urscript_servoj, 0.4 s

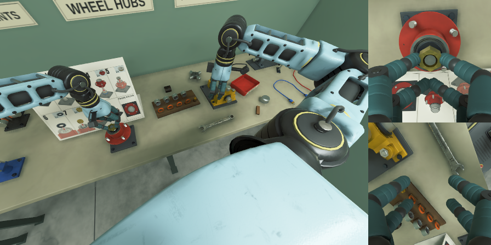R joints 90 93 -83 124 -86 96 76, 361 -379 188, 0 0 -100, -71 71 0, 48, tips 18 -33 131, 19 32 131, -19 32 131, -19 -32 131. L joints 109 15 -121 82 -66 68 129, 511 59 124, 0 0 -100, 31 95 0, 20, tips 19 19 130, 19 -18 131, -19 -5 126, -19 5 126. Torso joints 734. Base. Head -35 58. Camera 110 -41 569, 43 -30 -85, -57 -82 0
servoj([1.5753, 1.6165, -1.4491, 2.1616, -1.5019, 1.6733, 1.3336]) # right
rq_move(145) # right
set_thumb([0.018, -0.033, 0.131]) # right
set_index([0.019, 0.032, 0.131]) # right
set_middle([-0.019, 0.032, 0.131]) # right
set_ring([-0.019, -0.032, 0.131]) # right
servoj([1.9086, 0.2701, -2.1202, 1.4329, -1.1555, 1.1913, 2.2437]) # left
rq_move(209) # left
set_thumb([0.019, 0.019, 0.130]) # left
set_index([0.019, -0.018, 0.131]) # left
set_middle([-0.019, -0.005, 0.126]) # left
set_ring([-0.019, 0.005, 0.126]) # left
set_torso([0.734])
set_base([0.000, 0.000, 0.0000])
set_head([-0.6029, 1.0128])

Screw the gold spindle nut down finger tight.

servoj([1.5750, 1.6184, -1.4493, 2.1622, -1.5019, 1.6725, 1.3324]) # right
rq_move(144) # right
set_index([0.019, 0.033, 0.131]) # right
servoj([1.8477, 0.2949, -2.0119, 1.4852, -1.2639, 1.2450, 1.2723]) # left
rq_move(242) # left
set_thumb([0.018, -0.001, 0.122]) # left
set_index([0.019, 0.011, 0.116]) # left
set_middle([-0.019, 0.010, 0.118]) # left
set_ring([-0.019, -0.010, 0.118]) # left
set_base([0.000, 0.000, 0.0002])
set_head([-0.6017, 1.0129])
